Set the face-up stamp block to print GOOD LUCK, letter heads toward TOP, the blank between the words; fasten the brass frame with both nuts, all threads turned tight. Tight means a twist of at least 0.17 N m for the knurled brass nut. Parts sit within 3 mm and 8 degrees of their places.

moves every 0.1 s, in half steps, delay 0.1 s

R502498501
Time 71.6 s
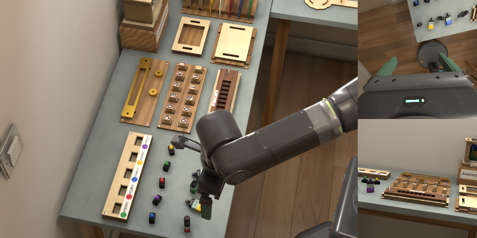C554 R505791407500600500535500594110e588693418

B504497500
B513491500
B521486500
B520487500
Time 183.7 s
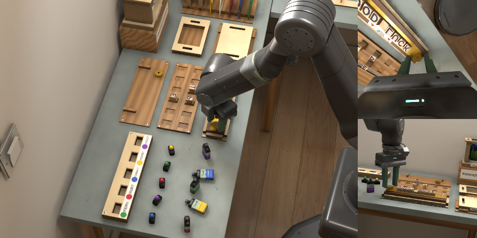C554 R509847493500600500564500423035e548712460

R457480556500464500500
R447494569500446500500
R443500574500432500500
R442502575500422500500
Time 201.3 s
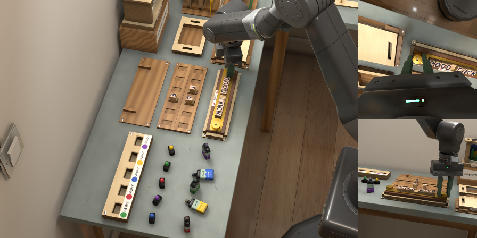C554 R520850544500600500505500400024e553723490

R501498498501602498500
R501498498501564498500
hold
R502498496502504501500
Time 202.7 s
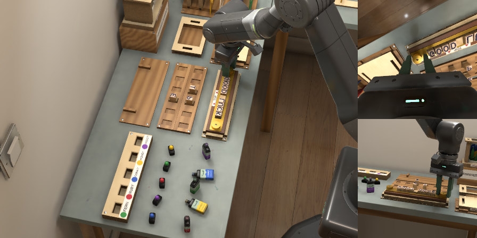C554 R520850544500600500448500415031e553723490

R501498498500414500500
R501498498500394500500
R501498498500390500500
R502498496500390500500
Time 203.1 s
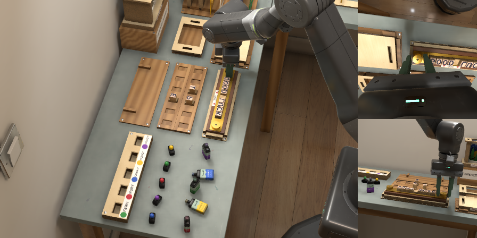C554 R520850544500600500509500400031e553724490

R502498496500390500500
R501498498500392500500
R501498498500392500500
R503498499500390500500
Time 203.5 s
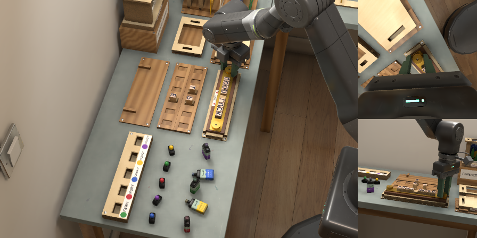C554 R520850544500600500579500439031e553723490

R503498499500390500500
R501498498500392500500
R501498498500392500500
R501498498500390500500
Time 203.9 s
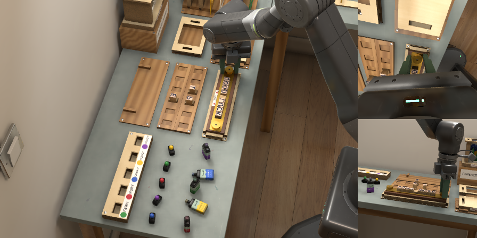C554 R520850544500600500600500506031e553723490

R501498498500390500500
R501498498500390500500
R501498498500390500500
R501498498500392500500
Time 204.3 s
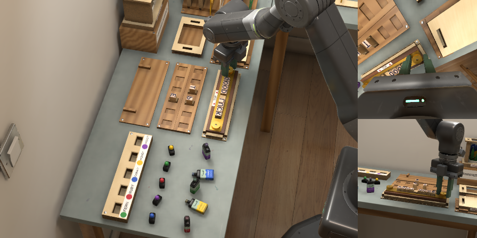C554 R520850544500600500555500584031e553723490

R501498498501392498500
R501498498501390498500
R502498496500390500500
R502498496500392500500
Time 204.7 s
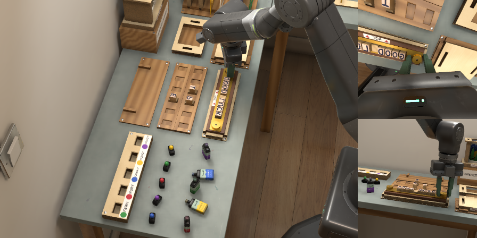C554 R520850544501600500476500597031e553723490

R501498498500392500500
R501498498500390500500
R501500498500390500500
R501498498500390500500
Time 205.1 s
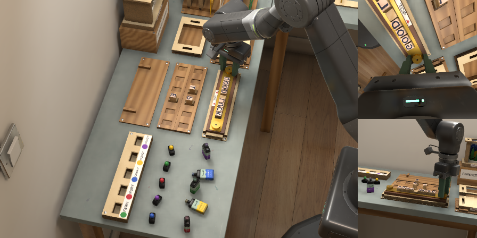C554 R520850544500600500413500549031e553723490

R501498498500390500500
R501498498500392500500
R501498498500400500500
R501498498500436500500
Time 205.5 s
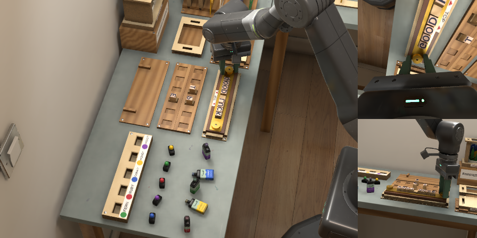C554 R520850544501600500405501470031e553724490

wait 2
R502498496500500500500
hold
R501498498500500500469
hold
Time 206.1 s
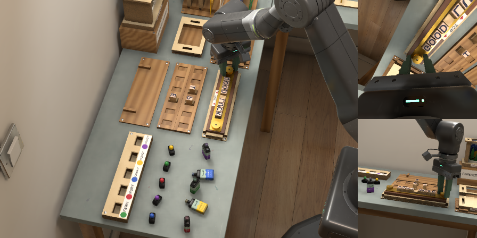C554 R520850544501600500412501452031e553723490

hold
hold
hold
hold
R501498498500508500500
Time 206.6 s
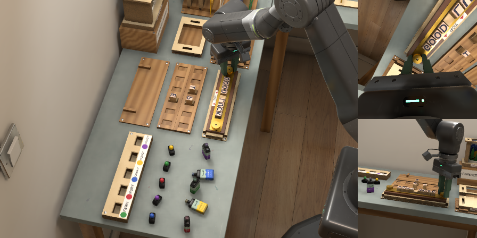C554 R520850544501600500412501452024e553724490

R503498499500546500500
R503498497502586501500
R502498496502606501500
R502498496500608500500
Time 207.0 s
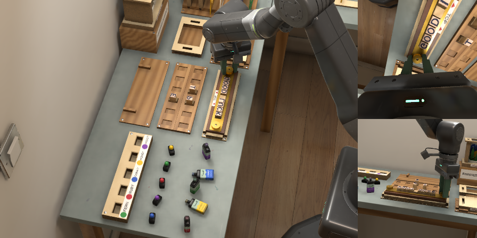C554 R520850544501600500401501484024e553723490

R502498496500608500500
R501498498500610500500
R502498496500610500500
R502498496502610501500
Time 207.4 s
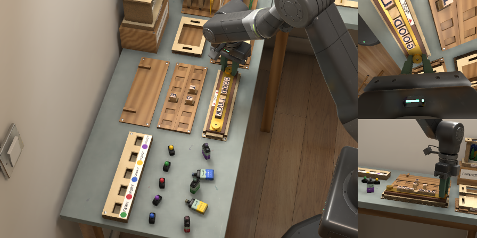C554 R520850544501600500421500561024e553723490

R501498498502610501500
R501498498500608500500
R501498498500608500500
R501498498500610500500
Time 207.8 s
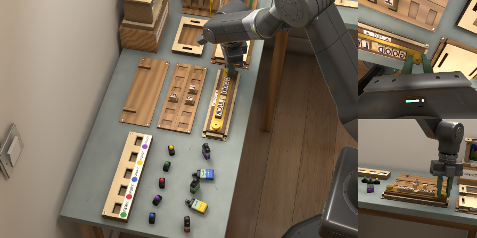C554 R520850544501600500491500600024e553723490

R501498498502610501500
R501498498502608501500
R501498498500608500500
R501498498500610500500
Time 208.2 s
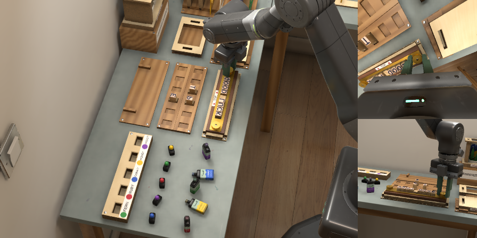C554 R520850544500600500567500575024e553723490

R501498498502610501500
R501498498502610501500
R501498498500610500500
R503498499500608500500
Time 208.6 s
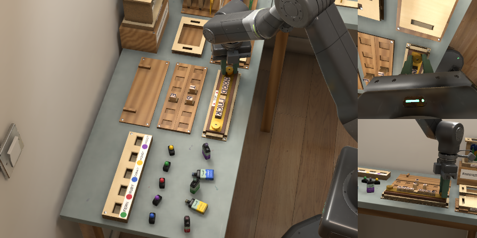C554 R520850544500600500600500502024e553723490

R503498499500608500500
R503498499500610500500
R503498499500610500500
R503498499500610500500
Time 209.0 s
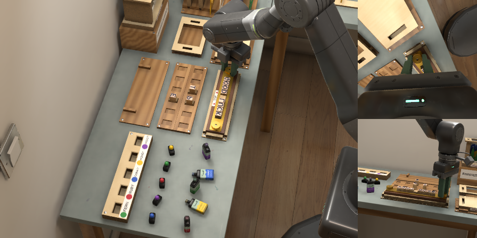C554 R520850544500600500569500428024e553723490

R503498499500610500500
R503498497501608498500
R503498497501608498500
R503498497500602500500
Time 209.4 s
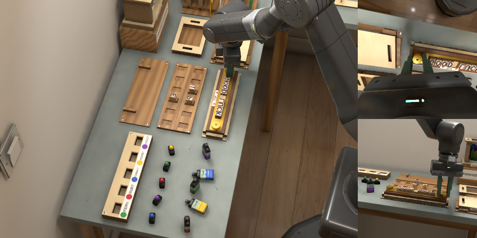C554 R520850544500600500495500400024e553723490

R503498497500564500500
R503498497501524498500
hold
hold
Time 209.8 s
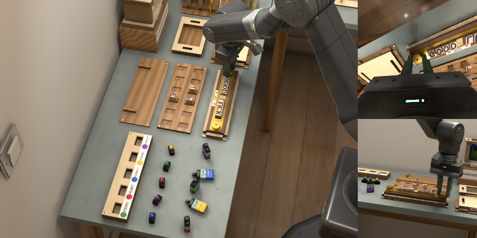C554 R520850544500600500448500415024e553723490

R503498497500498500510
R503498497500498500507
hold
hold
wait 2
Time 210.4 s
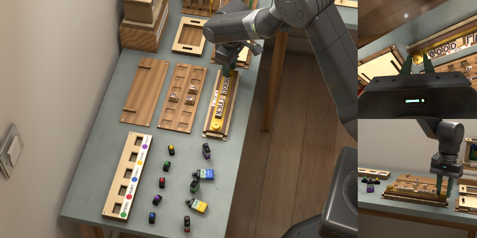C554 R520850544500600500448500415031e553723490

R501498498500492500500
R499498497500454500500
R501498498500414500500
R501498498500394500500
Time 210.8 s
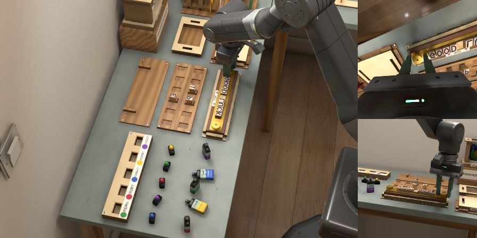C554 R520850544500600500461500408031e553723490

R501500498500390500500
R501500498500390500500
R501498498500392500500
R502496496500392500500
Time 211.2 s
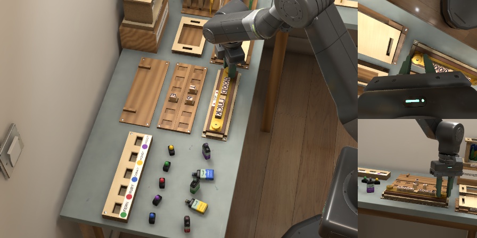C554 R520850544501600500539500408031e553724490

R502498496500390500500
R501498498500390500500
R501498498500390500500
R501498498500390500500
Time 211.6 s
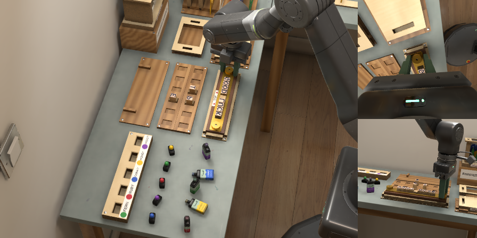C554 R520850544501600500594500466031e553723490

R501498498500392500500
R501498498500392500500
R501498498500390500500
R501498498500390500500
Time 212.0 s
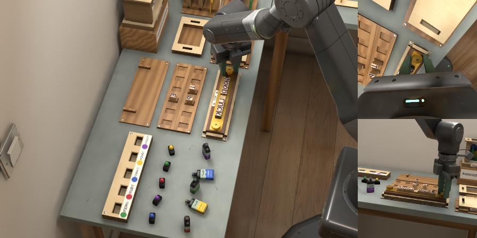C554 R520850544500600500589500546031e553723490

R501498498500392500500
R501498498500392500500
R501498498500390500500
R503498499500390500500
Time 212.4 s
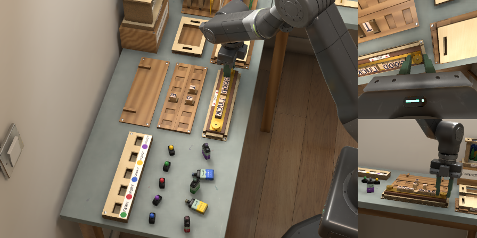C554 R520850544500600500527500596031e553723490

R503498499501390498500
R501498498501392498500
R499498497500392500500
R501498498500390500500
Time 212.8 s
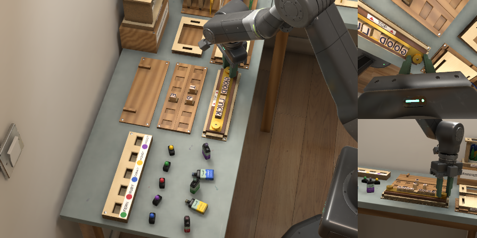C554 R520850544501600500448500585031e553723490

R502498496500390500500
R502498496500390500500
R501498498500392500500
R501498498500392500500
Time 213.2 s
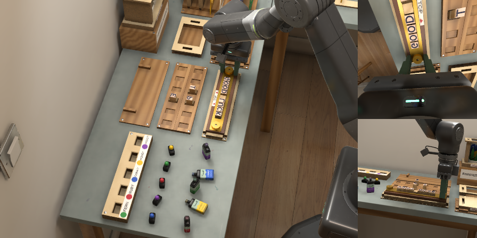C554 R520850544500600500402500519031e553723490

R501500498500398500500
R501498498500436500500
R501498498500478500500
hold
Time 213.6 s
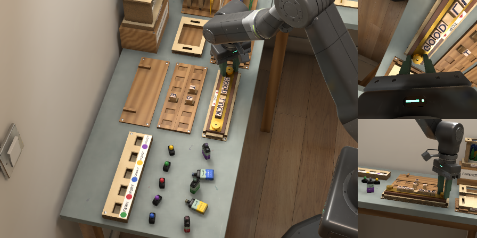C554 R520850544501600500412501453031e553723490

hold
R503498499500500500469
hold
R501498498
hold
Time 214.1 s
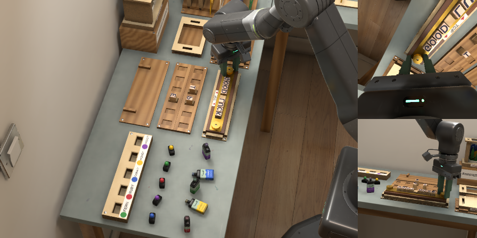C554 R520850544501600500412501452031e553723490

hold
hold
hold
hold
R502498496499524502500
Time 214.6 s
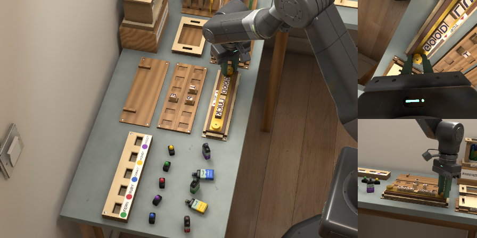C554 R520850544501600500412501452024e553724490

R501498498500568500500
R501498498502598501500
R501498498502608501500
R502498496500610500500
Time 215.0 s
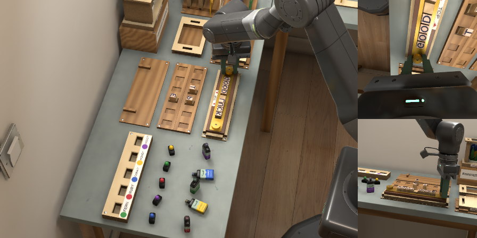C554 R520850544500600500400500503024e553723490

R502498496500610500500
R502498496500610500500
R501498498500610500500
R501498498500608500500
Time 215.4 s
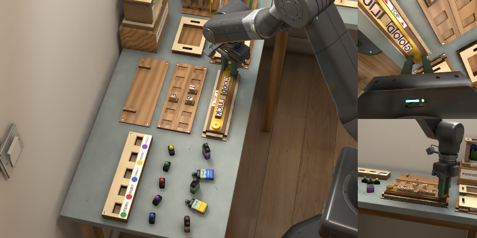C554 R520850544500600500435500576024e553723490

R501498498502608501500
R502498496502610501500
R502498496500610500500
R502498496500610500500
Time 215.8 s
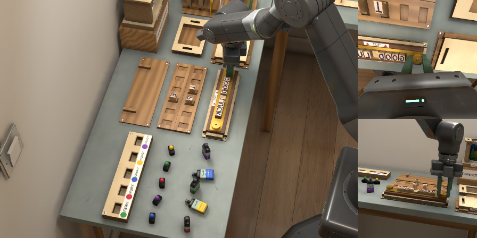C554 R520850544500600500511500599024e553723490

R503498499500610500500
R503498499500610500500
R501498498500608500500
R502498496500608500500
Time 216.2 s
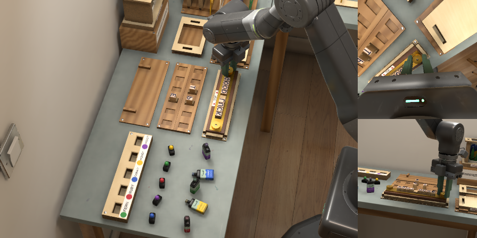C554 R520850544500600500581500559024e553723490

R502498496500610500500
R502498496500610500500
R501498498500610500500
R501498498500610500500
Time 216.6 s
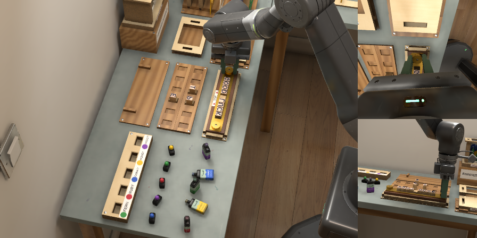C554 R520850544500600500598500481024e553723490

R501498498500610500500
R501498498500608500500
R501498498501608498500
R501498498501610498500
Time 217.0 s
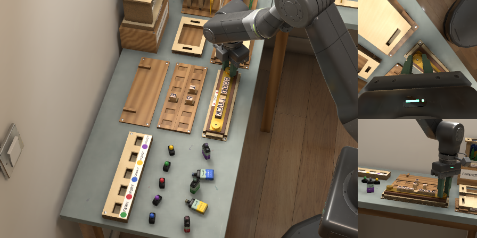C554 R520850544500600500553500415024e553724490

R501498498500610500500
R501498498502610501500
R501498498502610501500
R501498498500584500500
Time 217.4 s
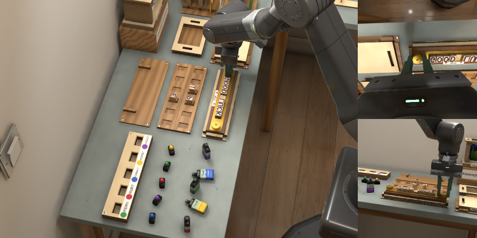C554 R520850544500600500474500403024e553724490

R501498498500540500500
hold
hold
R501498498500500500510
R501498498500500500507
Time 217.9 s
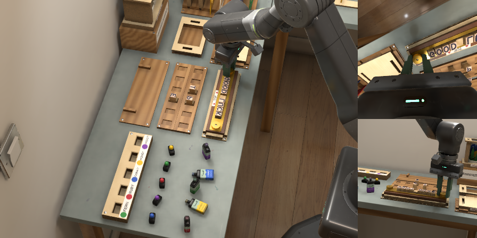C554 R520850544500600500448500414024e553724490

hold
hold
R503498497500494500500
R503498497500456500500
